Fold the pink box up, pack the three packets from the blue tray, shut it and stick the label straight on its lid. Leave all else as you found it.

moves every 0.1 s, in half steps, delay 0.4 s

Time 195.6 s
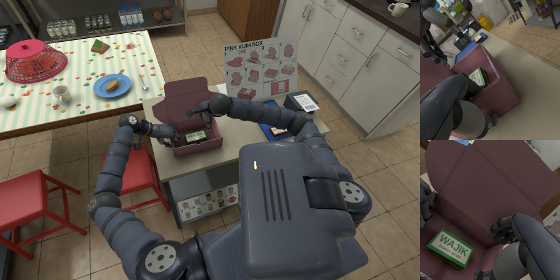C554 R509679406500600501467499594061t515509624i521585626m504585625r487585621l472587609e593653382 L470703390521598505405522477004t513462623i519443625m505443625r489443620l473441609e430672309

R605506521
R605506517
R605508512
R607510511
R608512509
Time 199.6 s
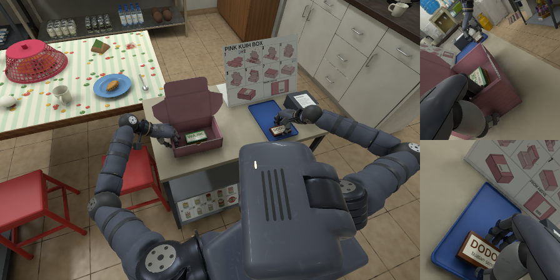C554 R596702418501600501466500594047t515514624i521575625m504576625r487572621l472573609e664645342 L470703391521598505405522478004t516462623i520443625m505443625r489443620l473442609e430672309

Rr500499500
Rm500497500r500499500
hold
R500496500
R500476500
R500456500
R500450500t500506500i500496500m500497500r500499500l500497500
R500454500t500506499i500496499m500496499 Lt503478491r500504498l501501500
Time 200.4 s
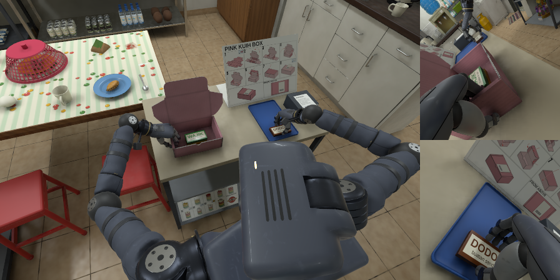C554 R596702418501600501466500594044t515516624i521575625m504575625r487571622l472571609e665645342 L470703391521598505405522478004t515462623i520443625m505443625r489443620l473442609e430672309

R500474500t499502501i501497501m500495500r500495500l500495500
Rt499502501i501497501m500495500r500495500l501495500
Rr500495500l501495500
R500500500t500504500i500495500m500496500r500495500l500495500 L500500500
Rt500505500i500494500m500495500r500495500l500495500
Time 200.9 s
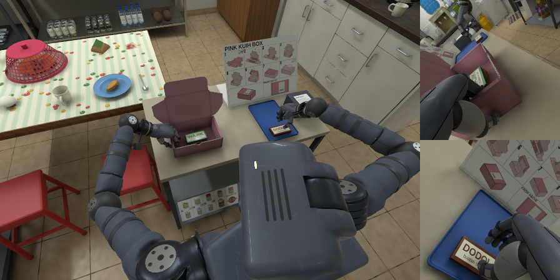C554 R596691418501600501466500594027t516527623i520567624m504570625r487570622l472569609e665643342 L470703391521598505405522478004t515462623i520443625m505443625r489443620l473442609e430672309

Rt500505500i500494500r500495500l500495500
Rt500504500i500494500m500495500r500495500l500495500
Rt500505500i500494500m500495500r500495500l500495500
Rt500505500i500494500m500495500r500495500l500495500
Rt500505500i500494500m500495500r500495500l500496500 Lt502480492i500516493r500503499l500501500
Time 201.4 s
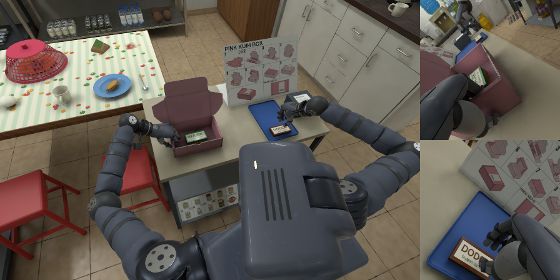C554 R596691418501600501466500594016t515531624i521561626m504563625r487561622l472561609e665643342 L470703391521598505405522478004t515462623i520443625m505443625r488443620l473442609e430672309

R500504500t500505500i500495499m500495500r500495500 L500502500t502484494i500514494m500502499
R499506498498500501500t500505500m500495500 Lt502486495i500513495m500501499
Rt500505500m500495500 L500502500501500497500t501487496i500512496
Rt500506498i499496499m500499499 Lt501488496r500502499
R498500501t501511496i499493498m500498499 Li499511496m500501500
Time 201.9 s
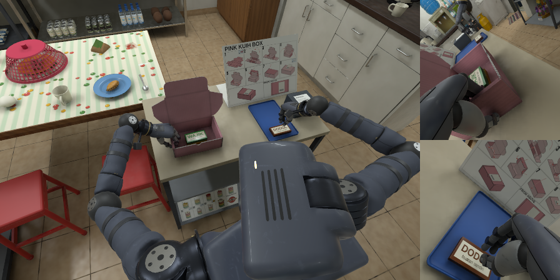C554 R596691418501600501466500594002t515538624i521553626m504556625r487554622l472554609e665643342 L470703391521598505405522478004t515462623i520443625m505443625r488443620l473442610e430672309

Rt501509497i499494498 Lt501489496
Rt501503499i500497499m500501500r500501500 Li499510496
R500502500t501493501i500506501m500509502r500509501l499509502 Lt501490497
R500504500t501478501i501520501m499522502r500522501l499522502
R500504500t501471500i501527500m500524500r500525500l500526500 Lr500501500
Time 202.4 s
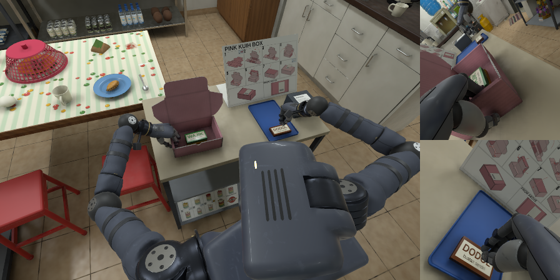C554 R596692418500600500466500594000t514543624i521551626m504551625r487551622l472553609e665643342 L470703391522597505405523478005t516463624i520443625m505442625r488443620l473442610e430672309

R500504500t500475499i499521499m500523499r500523499 Li500509496
R500506500i499515499m501513499l501511498
R500506500l501507499
R500506500500502500500t500498500
R500506500
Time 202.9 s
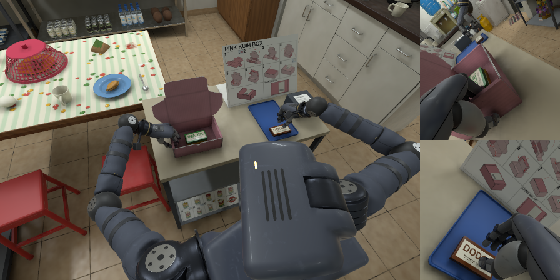C554 R596692418500600500466500594029t515525625i522568627m503570626r487570623l471572611e665643342 L470703391522597505405523478005t515463624i520443625m505442625r488443620l473442610e430672309

R500506500
R500506500
R500506500
R498506501
R498504501500502500500
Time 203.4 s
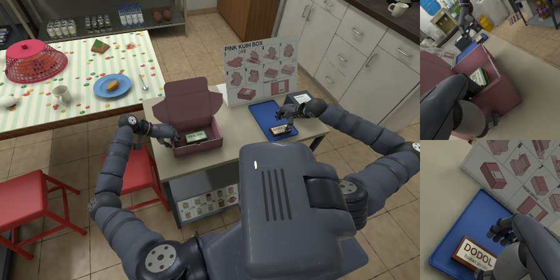C554 R596694418500600500467500594057t515511624i521583626m504583625r487583622l472585609e665644342 L470703391522597505405523478005t516463624i520443625m505442625r488443621l473442610e430672309

R500504500
R500504500
R501504502
R501504502
R500504500
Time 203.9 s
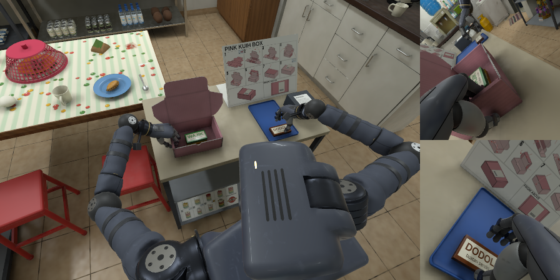C554 R596695418500600500468500595057t515511624i521583626m504583625r487583622l472585609e665644342 L470703391522597505405523478005t516463624i520443625m505442625r488443621l473442610e430672309

R499504498
R500504500
R500504500
R500506500
R500514500
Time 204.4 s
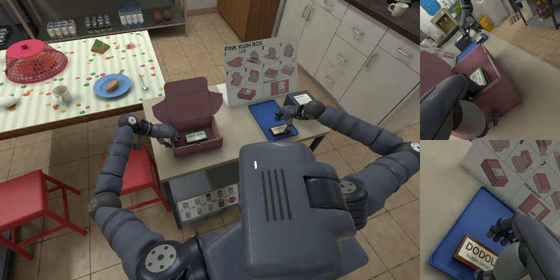C554 R596696418500600500468500595057t515511624i521583626m504583625r487583622l472585609e665644342 L470703391522597505405523478005t516463624i520443625m505442625r488443621l473442610e430672309

R500524500
R500528500
R498524501
R500514500
Lt500490497m500500499r500502499l499500500
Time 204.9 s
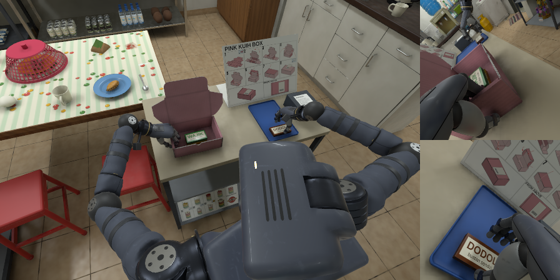C554 R596698418500600500468500595057t515511624i521583626m504583625r487583622l472585609e665645342 L470703391522597505405523478005t516463624i520443625m505442625r488443621l473442610e430672309

R500500500
hold
Rt500506500i500496499m500495500r500495500l500496500
hold
Rt500506500i500495500m500495500r500495500l500496500
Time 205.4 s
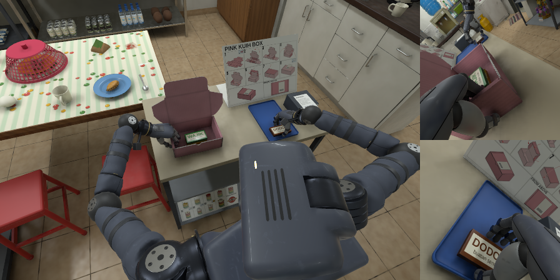C554 R596703418500600500468500595057t515511624i521583626m504583625r487583622l472585609e664646342 L470703391522597505405523478006t515463624i520443625m505442624r488443620l472442610e430672309

Rt500504500i500495500m500495500r500495500l500496500
Rt500499500m500499500r500495500l500496500
Rt500503500i500499500l500495500
Rt500511499i500497500m500499499r500499500 Lm500500501l501501500
Rt501518497i500495499m500496499r501499500
Ri500494499r501498499 Lt501491497i500510496m500502499
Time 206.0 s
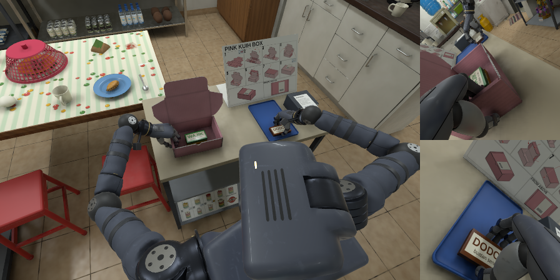C554 R596703418500600500468500595048t515515624i521578625m504578626r487577622l472580609e664646342 L470703391522597505405523478006t515463624i520443625m505442624r488443620l472442610e430672309

Rt500517497i500491499m500494499l500498500
Rt499515498
Rr500498500
hold
Rt500516497
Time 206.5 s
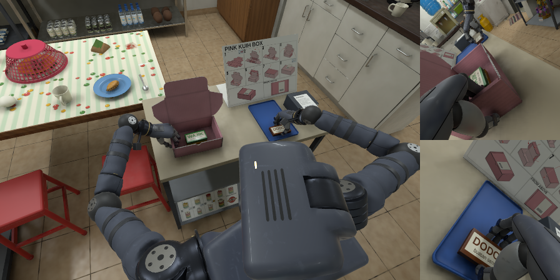C554 R596703418500600500468500595045t516517624i521578625m504577625r488576622l472575609e664646342 L470703391522597505405523478005t515463624i520443625m505442624r488443620l473442610e430672309

Ll500501499
Lm499500500
R500496500
R500484500
R498470501 L500502500l500499500
R498464501
R500462500
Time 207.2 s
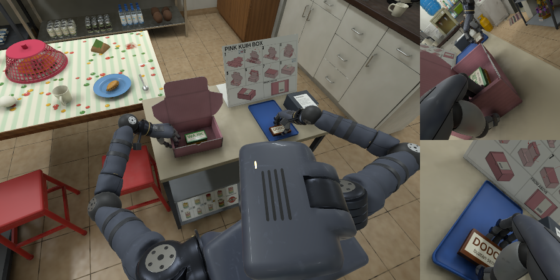C554 R596703418500600500468500595045t516517624i521577626m504577625r487576622l472574609e664646342 L470703391522597505405523478006t516463624i520443625m504442624r488443620l473442609e430672309

R500464500
R500470500
R500484500
hold
R500500500
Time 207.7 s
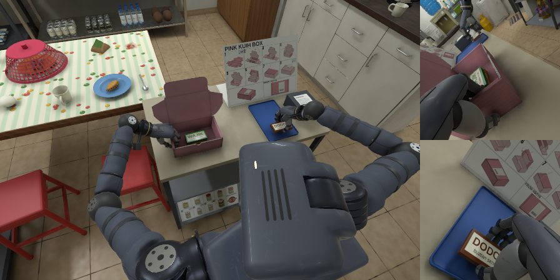C554 R596695418500600500468500595045t516517624i521577626m504577625r487576622l472574609e665644342 L470703391522597505405523478006t516463624i520443625m504442624r488443620l473441609e430672309

hold
R493498499500502500500
R470492497 Lt500491497
R442486494 Lm501500500
R417482493
R402478489
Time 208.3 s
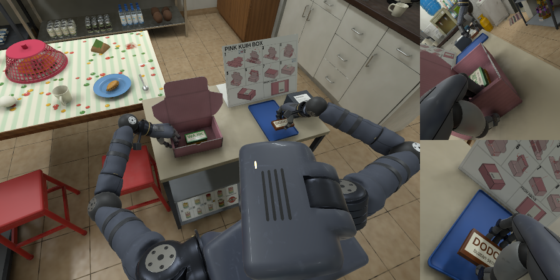C554 R596692418500600500468500595045t516517624i521577626m504577625r487576622l472574609e665644342 L470703391522597505405523478006t516463624i521443625m504442624r488443620l473441609e430672309

R396476490e437532567 Lm500502499
R396476490500502500500e427524570
R395476488e420518569
R395478488
R395478488
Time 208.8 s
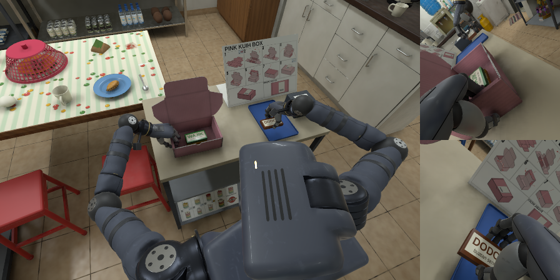C554 R576688416500600500469500595045t516517624i521577626m504577625r487576622l472574609e652652356 L470703391522597505405523478006t515463624i521443625m505442624r488443620l473441609e430672309

R397480487
R397484484
R396490481
R395494479 Lt499491497m500501500
R397498478501502502500e400496523
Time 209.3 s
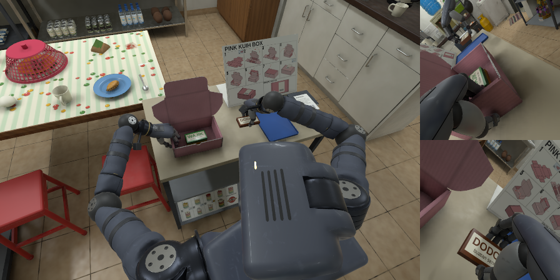C554 R550682413500600500470500595045t516517624i521577626m504577625r487576622l472574609e633656371 L470703391522597505405523478005t515463624i521443625m504442624r488443620l473441609e430673309

R396498476e401494516
R396500476e400494509
R396502476e400492503
R407512477
R438538485
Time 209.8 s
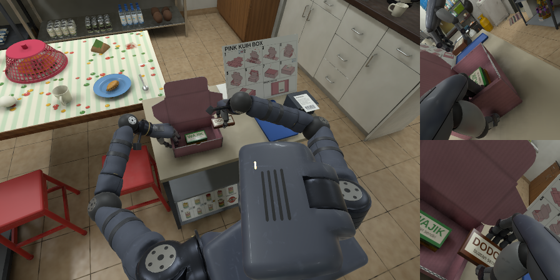C554 R521679408500600500470500595045t516517624i521577626m504577625r487576622l472574609e606657380 L470703391522597505405523478005t515463624i521443625m504442624r488443620l473441609e430673309

R468560493500500500500
R488562499
R497550499
R502536499
R502522499
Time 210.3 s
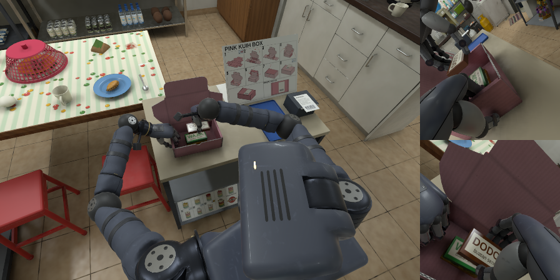C554 R496683402500600500471500596045t516517624i521577626m504577625r487576622l472574609e582657380 L470703391522597505405523478005t515463623i521443625m504442624r488443620l473441609e430672309

R500512500
hold
hold
Rt499515497m500495499
Rt499507499i500496499m500498499r500499500 Lm500500501
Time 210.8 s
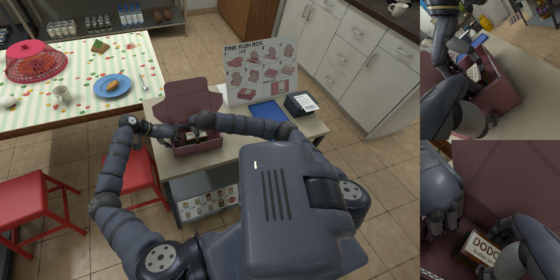C554 R495696401500600500471500596045t516517624i521577626m504577625r487576622l472574609e582664378 L470703391522597505405523478005t515463623i521443625m504442624r488443620l473441609e430672309

Rt500499500i500501500m500501500r500501500
Rt500499500i500502500m500502500r500502500l500502500
Rt500498500i500503500m500503500r500503500l500504500 Lm500502499
Rt500497500i500504500m500504500r500504500l500505500
Rt500493500i500506500m500506500r500507500l501509500
Rt500495500
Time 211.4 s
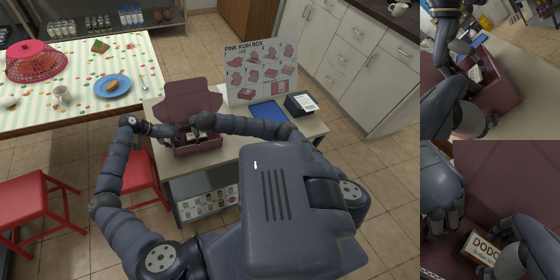C554 R495696401500600500471500596047t515515624i521578625m504578625r487577622l472574609e582664378 L470703391522597505405523478006t515463623i521443625m504442625r488443620l473441609e430672309

hold
Rl500504500
hold
hold
hold
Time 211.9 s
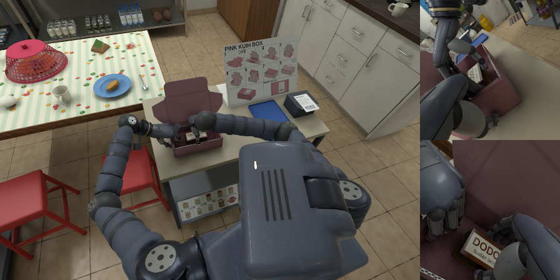C554 R495696401500600500471500596061t515509624i521585625m504585625r487585622l473586610e582664378 L470703391522597505405523478005t515463623i521443625m504442625r488443620l473441609e430672309

R500482500
R500454500
R498428501503500501500e492460511
R497416504504500500500e490452511 Lm500500499
R494408512511498504500e492450511
R492402521521498508500
R489400527528496509500
